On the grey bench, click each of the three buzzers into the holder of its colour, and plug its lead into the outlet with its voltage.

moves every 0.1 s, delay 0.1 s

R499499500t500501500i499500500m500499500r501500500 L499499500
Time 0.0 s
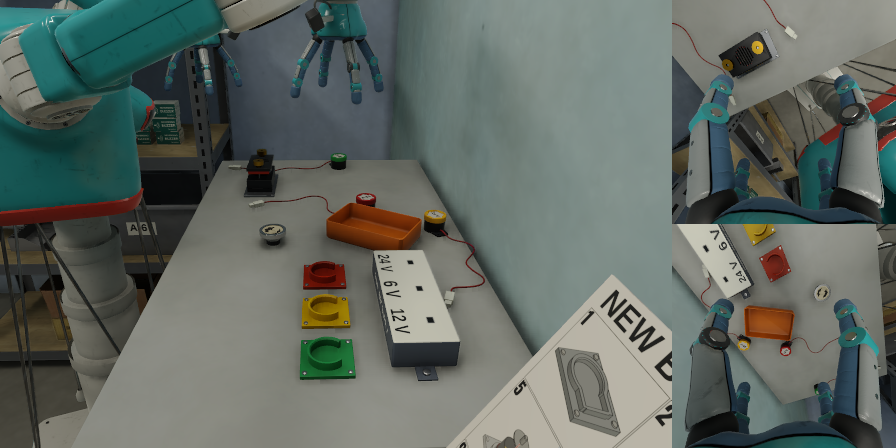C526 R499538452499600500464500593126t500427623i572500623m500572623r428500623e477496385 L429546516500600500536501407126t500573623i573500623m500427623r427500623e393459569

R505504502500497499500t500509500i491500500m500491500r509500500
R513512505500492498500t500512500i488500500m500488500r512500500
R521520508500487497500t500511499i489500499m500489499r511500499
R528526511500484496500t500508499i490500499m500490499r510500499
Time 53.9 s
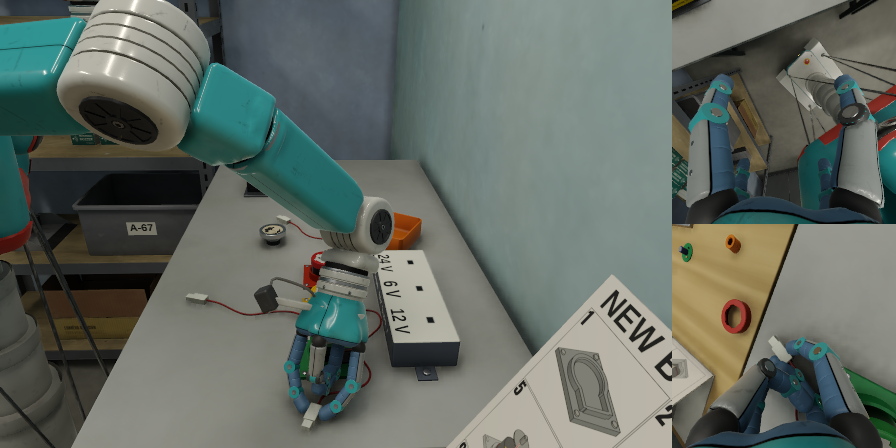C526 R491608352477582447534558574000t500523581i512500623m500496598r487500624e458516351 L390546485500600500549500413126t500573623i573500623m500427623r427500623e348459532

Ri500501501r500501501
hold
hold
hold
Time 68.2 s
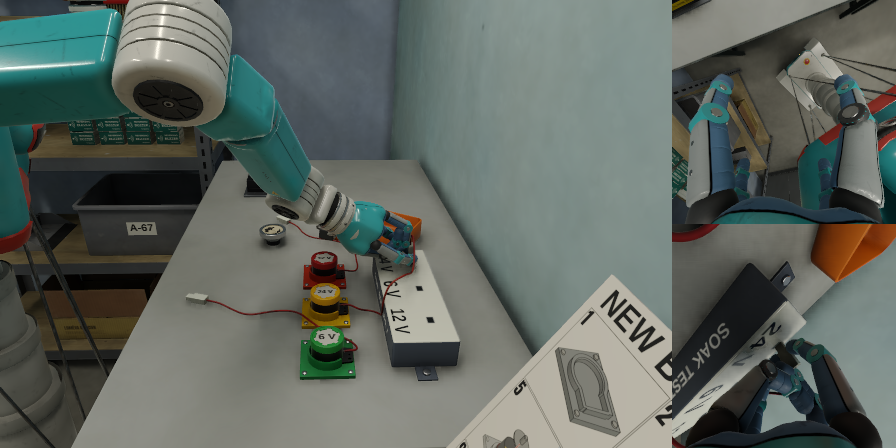C526 R527596419581556514557418502000t500524580i512500625m500495596r490500624e461514365 L390546485500600500549500413126t500573623i573500623m500427623r427500623e348459532

hold
hold
hold
hold
hold
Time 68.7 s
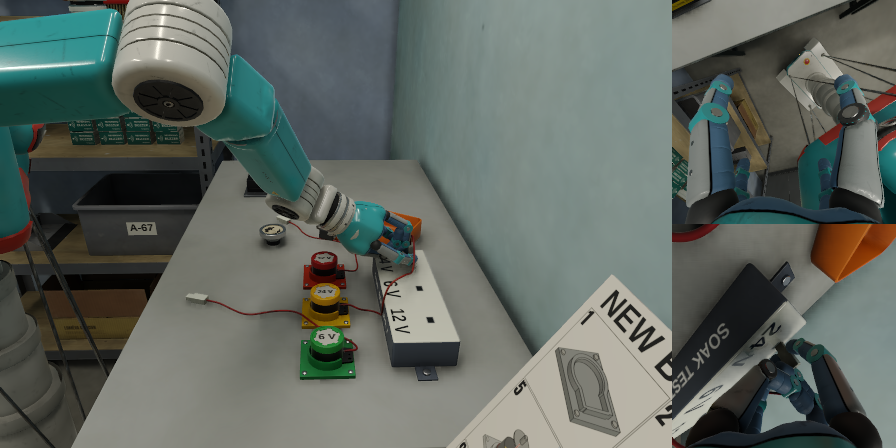C526 R527596419581556514557418502000t500524580i512500625m500495596r490500624e461514365 L390546485500600500549500413126t500573623i573500623m500427623r427500623e348459532

hold
hold
hold
hold
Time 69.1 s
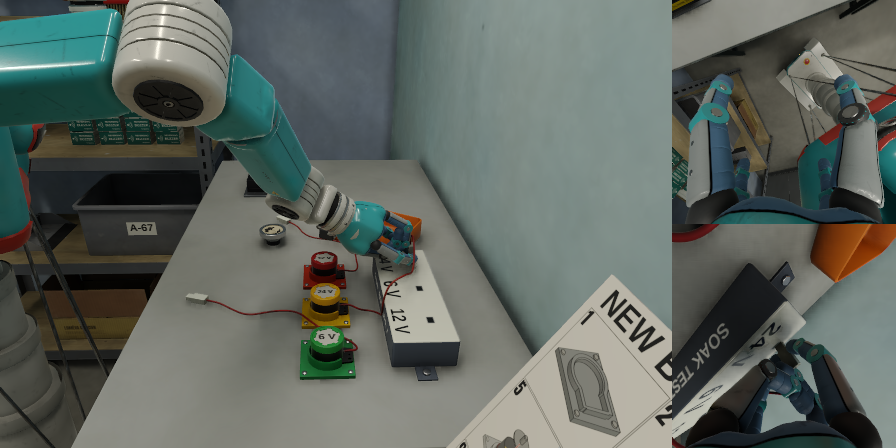C526 R527596419581556514557418502000t500524580i513500626m500495596r490500624e461514365 L390546485500600500549500413126t500573623i573500623m500427623r427500623e348459532

hold
hold
hold
hold
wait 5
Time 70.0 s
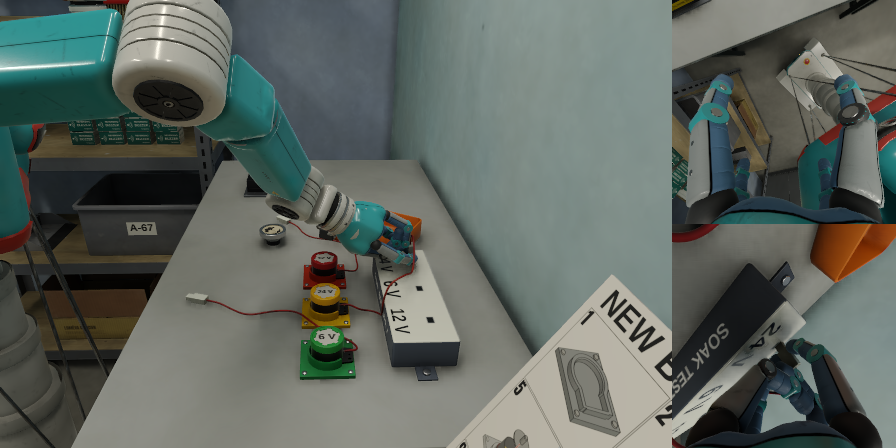C526 R527596419581556514557418502000t500524580i513500626m500495596r490500624e461514365 L390546485500600500549500413126t500573623i573500623m500427623r427500623e348459532

hold
hold
hold
hold
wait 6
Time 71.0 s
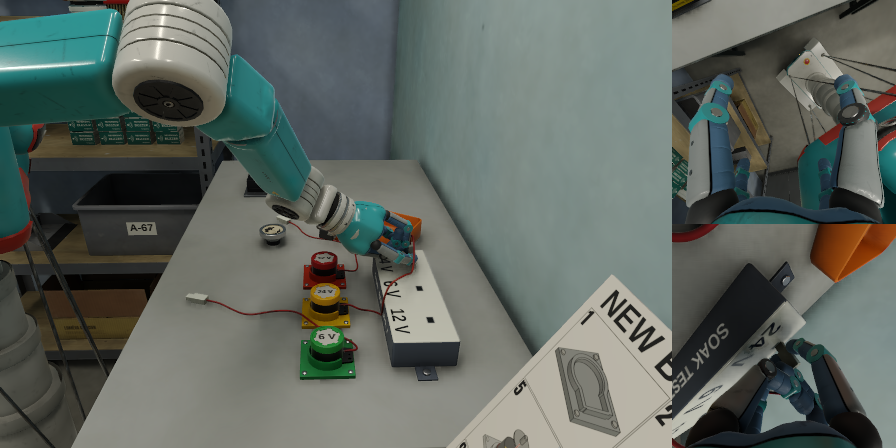C526 R527596419581556514557418502000t500524580i513500626m500495596r490500624e461514365 L390546485500600500549500413126t500573623i573500623m500427623r427500623e348459532

hold
hold
hold
hold
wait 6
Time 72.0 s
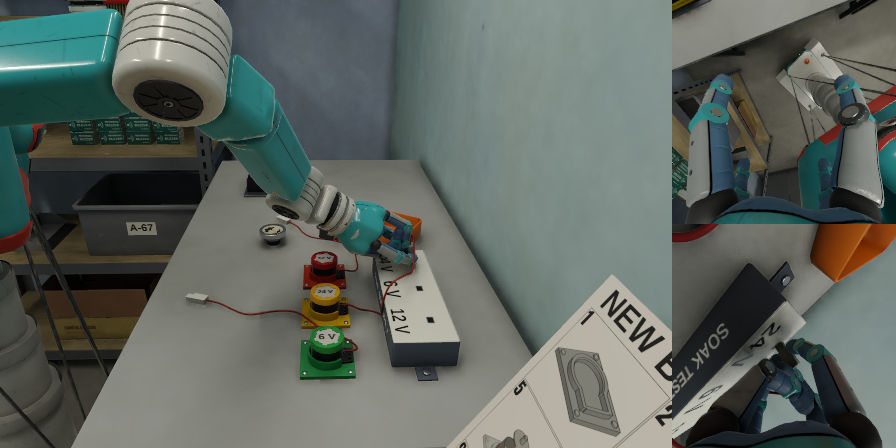C526 R527596419581556514557418502000t500524580i513500626m500495596r490500624e461514365 L390546485500600500549500413126t500573623i573500623m500427623r427500623e348459532

hold
hold
hold
hold
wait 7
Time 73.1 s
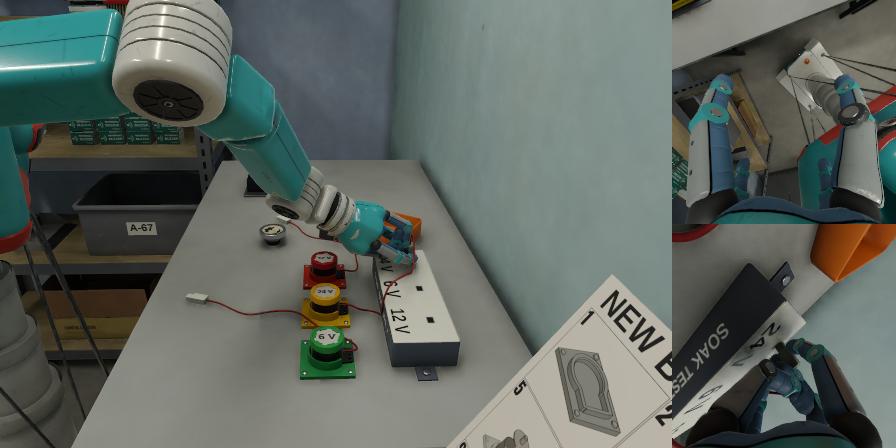C526 R527596419581556514557418502000t500524580i513500626m500495596r490500624e461514365 L390546485500600500549500413126t500573623i573500623m500427623r427500623e348459532

hold
hold
hold
hold
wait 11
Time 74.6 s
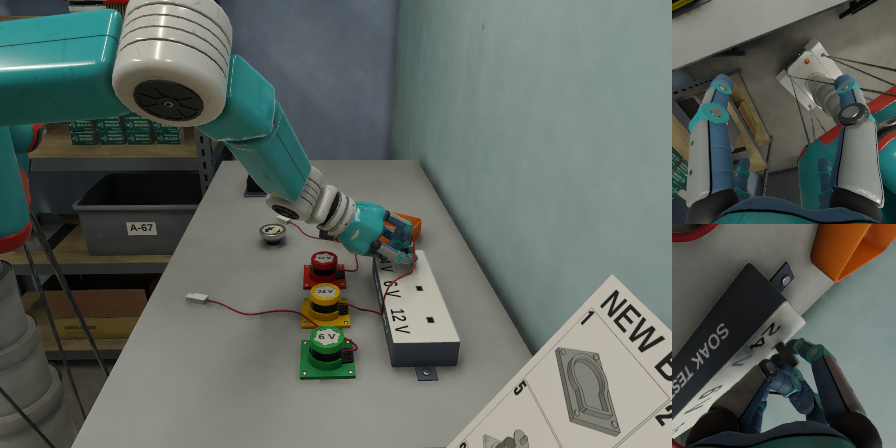C526 R527596419581556514557418502000t500524580i513500626m500495596r490500624e461514365 L390546485500600500549500413126t500573623i573500623m500427623r427500623e348459532

hold
hold
hold
hold
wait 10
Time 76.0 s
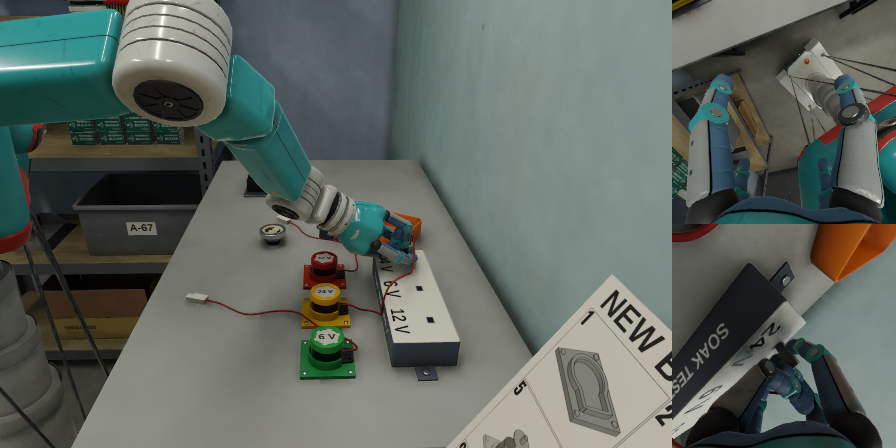C526 R527596419581556514557418502000t500524580i513500626m500495596r490500624e461514365 L390546485500600500549500413126t500573623i573500623m500427623r427500623e348459532

hold
hold
hold
hold
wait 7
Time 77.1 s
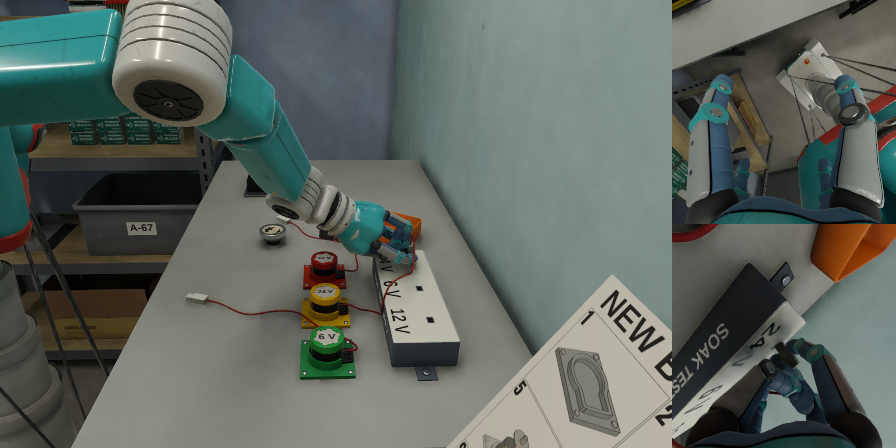C526 R527596419581556514557418502000t500524580i513500626m500495596r490500624e461514365 L390546485500600500549500413126t500573623i573500623m500427623r427500623e348459532

hold
hold
hold
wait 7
R500497499499499507500
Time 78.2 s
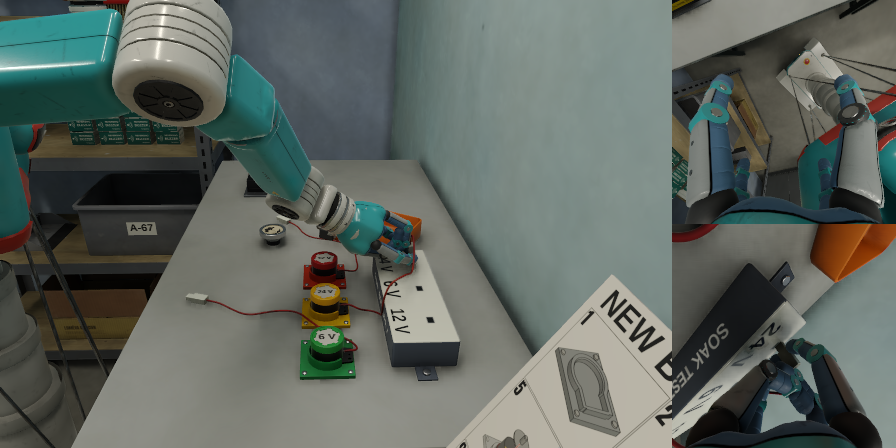C526 R527596419581556514557418502000t500524580i513500626m500495596r490500624e461514365 L390546485500600500549500413126t500573623i573500623m500427623r427500623e348459532

R499493499498498513500e497487495
R500493498498498514500e497487497
R500494499498498513500e498490500
R499496500499499508500
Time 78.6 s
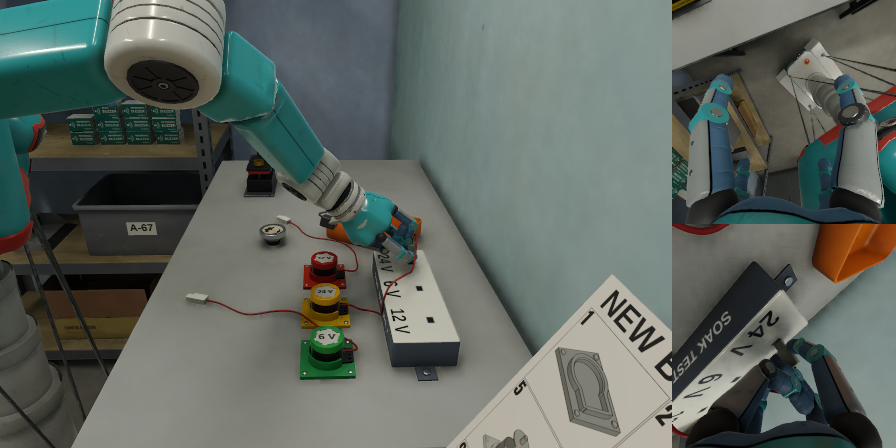C526 R527595418570570514570429506000t500524580i513500626m500495596r490500624e460510364 L390546485500600500549501413126t500573623i573500623m500427623r427500623e348459532

R499497500500500503500
hold
hold
hold
Ri494500497r507500497
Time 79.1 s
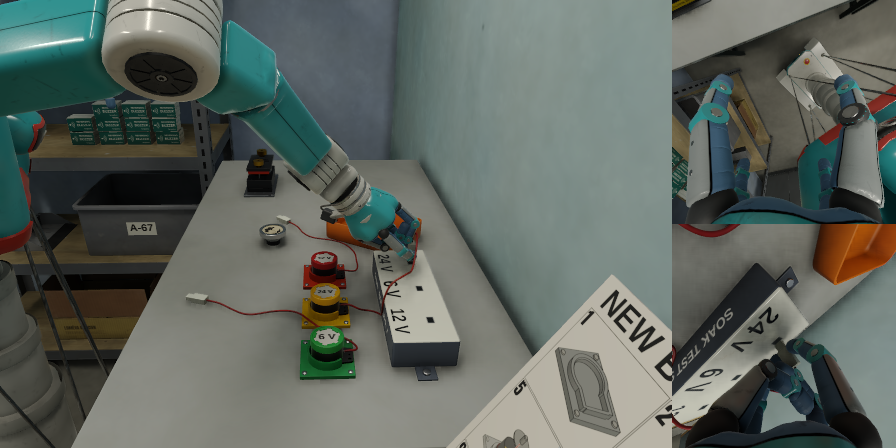C526 R526594419566573514573432506000t500524580i513500626m500495596r490500624e460508364 L390546485500600500549501413126t500573623i573500623m500427623r427500623e348459532

Ri488500494r510500495
Ri488500494
hold
hold
